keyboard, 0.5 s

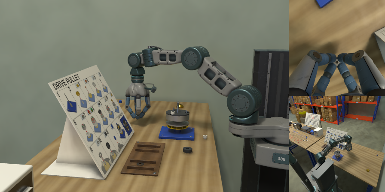R -29 421 1563, 0 100 0, -99 0 -11, 12, tips 0 -15 157, 15 0 157, 0 15 158, -15 0 158. Base. Camera 473, 0 21 98, 100 -1 0

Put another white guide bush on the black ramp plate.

> d56 r49 s28 e11 x12
